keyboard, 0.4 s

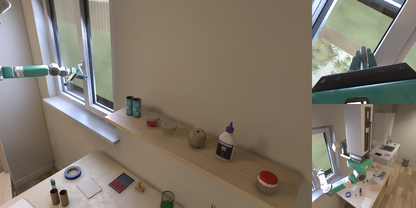R -505 599 1562, 79 38 48, -59 68 44, 19. Base. Camera 606, 2 45 89, 100 -5 0

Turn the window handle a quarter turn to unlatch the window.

> d13 r23 s10 k10 l13 x19
